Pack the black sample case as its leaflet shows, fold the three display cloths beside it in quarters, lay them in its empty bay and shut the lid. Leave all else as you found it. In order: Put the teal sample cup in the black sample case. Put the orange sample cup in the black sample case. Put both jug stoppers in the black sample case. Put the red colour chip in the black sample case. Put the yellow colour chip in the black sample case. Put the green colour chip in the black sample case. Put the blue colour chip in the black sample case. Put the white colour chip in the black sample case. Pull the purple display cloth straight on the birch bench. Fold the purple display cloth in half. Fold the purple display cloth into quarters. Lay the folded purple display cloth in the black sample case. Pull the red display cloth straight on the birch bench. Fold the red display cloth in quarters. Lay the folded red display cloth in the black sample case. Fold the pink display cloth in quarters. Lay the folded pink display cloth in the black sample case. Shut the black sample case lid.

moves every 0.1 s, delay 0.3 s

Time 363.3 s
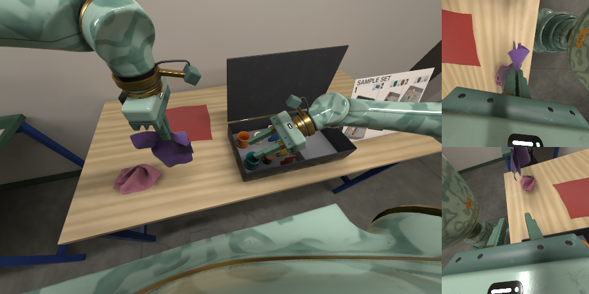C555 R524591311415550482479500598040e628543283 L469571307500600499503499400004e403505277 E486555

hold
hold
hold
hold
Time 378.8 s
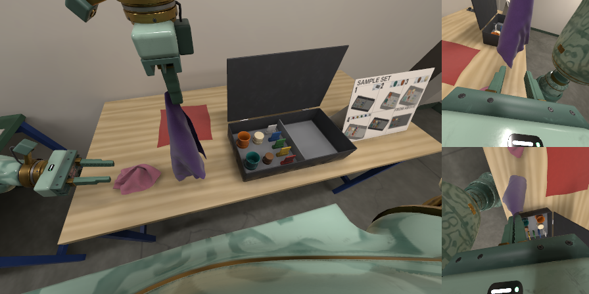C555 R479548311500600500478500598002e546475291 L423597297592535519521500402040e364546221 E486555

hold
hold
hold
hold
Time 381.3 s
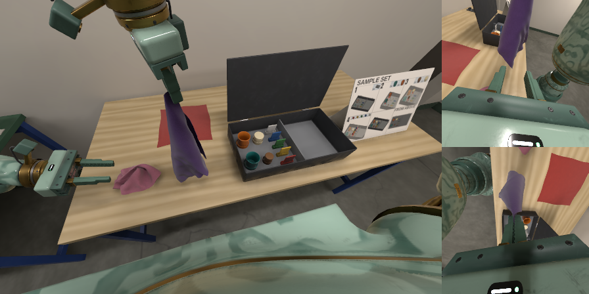C555 R479549313505599509443496582002e543475291 L423597297592535519521500402040e364546221 E486555

R499500501503484498500
R499500502503484497500
R499500502503484497500
R499499502504485497500
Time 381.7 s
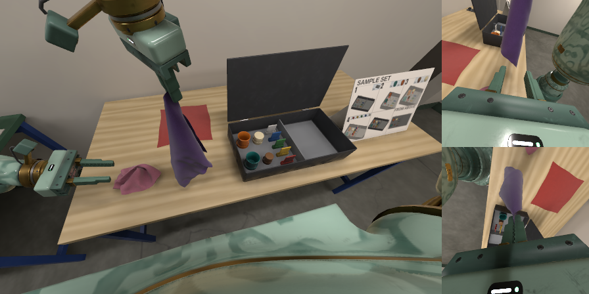C555 R478548313506599515425495566002e543475291 L423597297592535519521500402040e364546221 E486555

R499499501504485497500
R498499501503484497500e499498496
R498500501503484498500
R499500502503485498500
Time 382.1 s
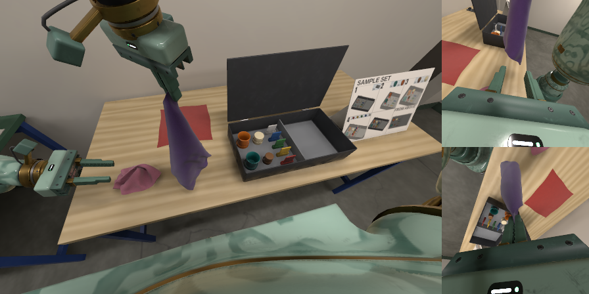C555 R477548314507597522412495547002e542475290 L423597297592535519521500402040e364546221 E486555

R499499502503485498500
R498499502503485498500
R498500502504484498500
R499500501504484499500
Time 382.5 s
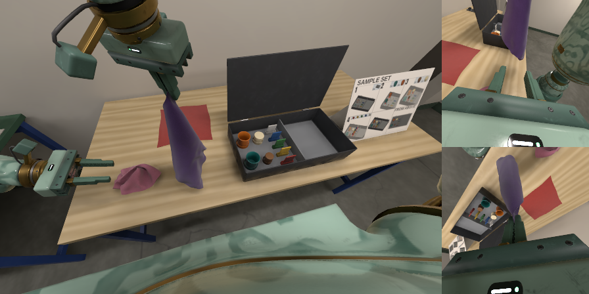C555 R477548315504596527403497525002e543474289 L423597297592535519521500402040e364546221 E486555

R499499502503485500500
R499499502503485501500
R499500502503484501500
R498500502503484501500
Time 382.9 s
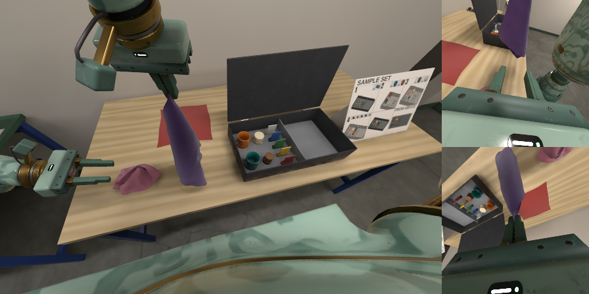C555 R476548316498594533400498502002e545474290 L423597297592535519521500402040e364546221 E486555

R498500502503485501500
R499499502504485502500
R499499502504484503500e513500503
R499500502503484503500
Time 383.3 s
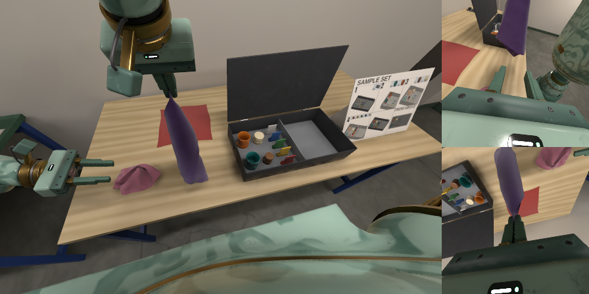C555 R475548317489593536402497478002e549475292 L423597297592535519521500402040e364546221 E486555

R499500502503485502500
R499500502503485502500
R498500502503484502500
R499499501503484503500
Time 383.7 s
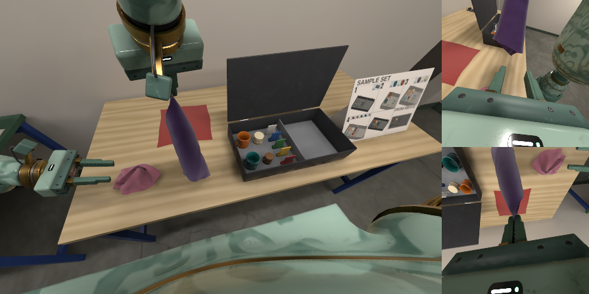C555 R474549318477590537410495456002e555476294 L423597297592535519521500402040e364546221 E486555

R499499501504484503500
R499500501504485503500
R499500501503485502500
R499499501503484502500
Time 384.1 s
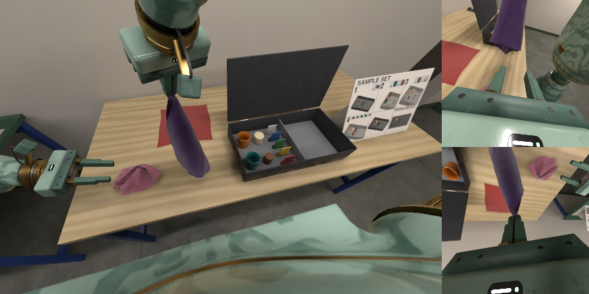C555 R474548319465587534424495435002e561479298 L423597297592535519521500402040e364546221 E486555

R499499501503484502500
R499500501503485502500
R499500500503487502500
R499499500503488502500
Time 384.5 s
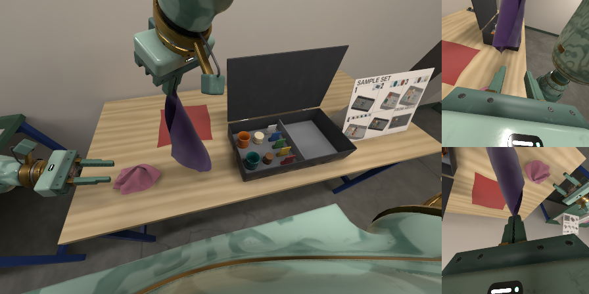C555 R473548320455584529441496419002e567483301 L423597297592535519521500402040e364546221 E486555

R499500500502489502500
R500500500502490502500
R500500500502492502500
R500499500501493501500
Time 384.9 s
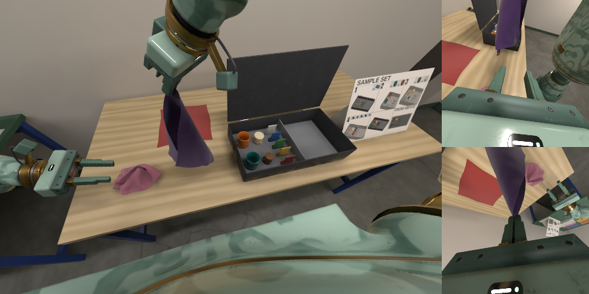C555 R472548320447582524457499410002e572487305 L423597297592535519521500402040e364546221 E486555

R500500499501495500500
R500500500501497500500
R500499500500498501500
R500499500500498501500
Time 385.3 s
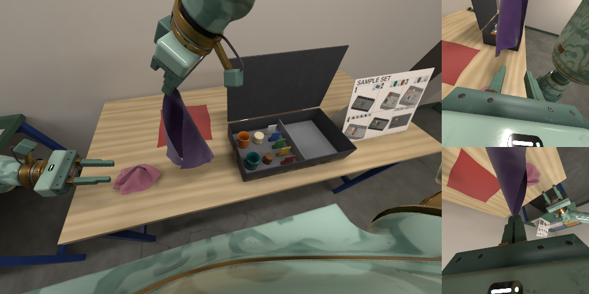C555 R472548320444580520467500406002e574490306 L423597297592535519521500402040e364546221 E486555

hold
hold
hold
hold
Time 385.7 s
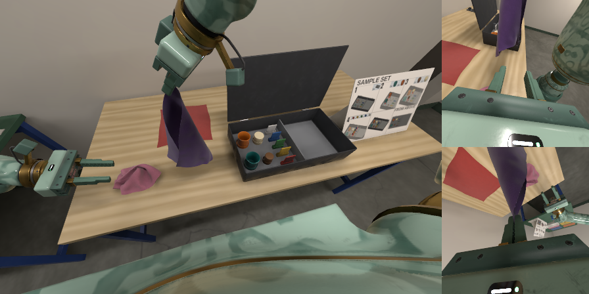C555 R472548320443580519469500405002e574491307 L423597297592535519521500402040e364546221 E486555

hold
hold
hold
hold
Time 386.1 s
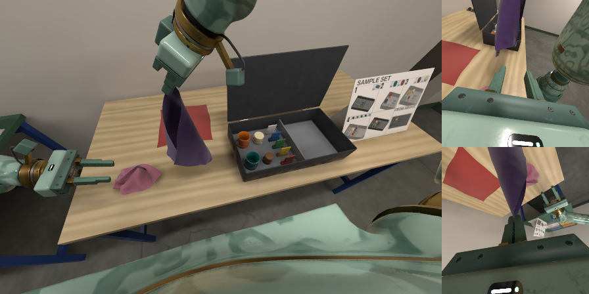C555 R472548320443580519469500405002e574490307 L423597297592535519521500402040e364546221 E486555

hold
hold
hold
hold
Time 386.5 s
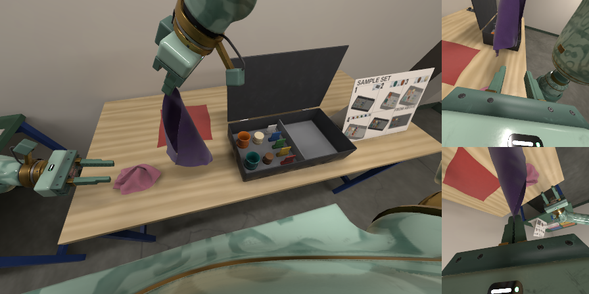C555 R472548320443580519469500405002e574490307 L423597297592535519521500402040e364546221 E486555

hold
hold
hold
hold
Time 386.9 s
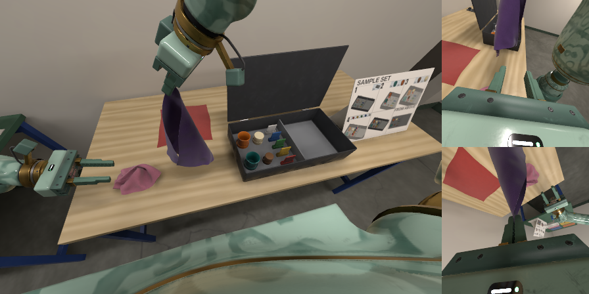C555 R472548320443580519469500405002e574490307 L423597297592535519521500402040e364546221 E486555

hold
hold
hold
hold
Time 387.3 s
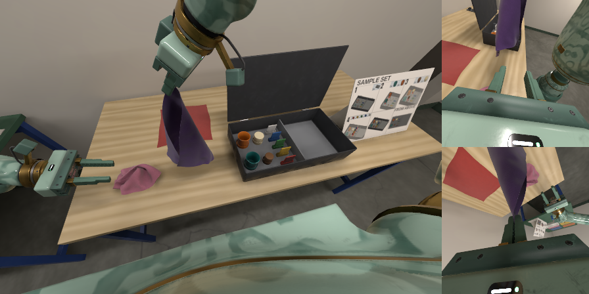C555 R472548320443580519469500405002e574490307 L423597297592535519521500402040e364546221 E486555

hold
hold
hold
hold
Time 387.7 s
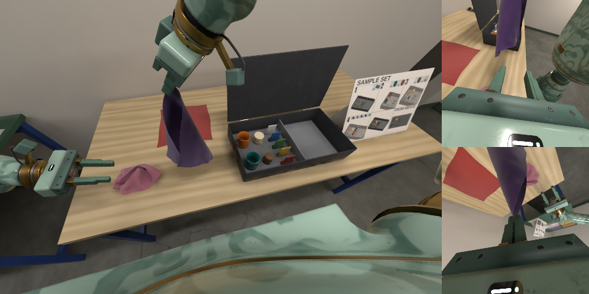C555 R472548320443580519469500405002e574490307 L423597297592535519521500402040e364546221 E486555

hold
hold
L502500500500500499492
L504501501
